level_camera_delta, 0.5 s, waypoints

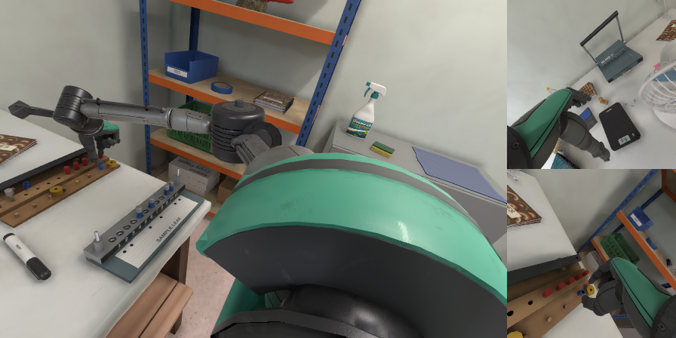R -347 418 561, 0 100 7, -22 -7 97, 14, tips 15 27 124, 16 68 125, 6 44 74, -10 40 66, -21 39 59. L -472 95 -188, 0 100 0, 95 0 -32, 96, tips 15 12 123, 21 -106 124, 4 -106 125, -13 -107 122, -28 -104 102. Base. Head -72 30. Camera 1227, 12 55 83, 98 -21 0

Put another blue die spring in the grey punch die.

R501510502499493500499t500500500i499500500m500500500l500500500 L500500500 B500500500 E500500
